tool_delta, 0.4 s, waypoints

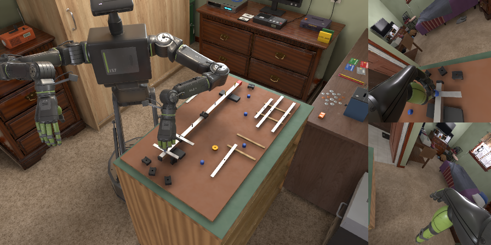R -478 762 749, 0 100 0, 14 0 -99, 96, tips 15 -12 123, 21 106 124, 4 106 125, -13 107 122, -28 104 102. L -110 967 844, 0 100 0, 13 0 99, 0, tips 14 -38 124, 23 -52 124, 6 -50 124, -10 -40 63, -22 -39 57. Base. Camera 1926, -2 70 72, 100 3 0

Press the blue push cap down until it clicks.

R499498499 L500501526500500500500t502493498m500500500r500500500l500500500 B500500500
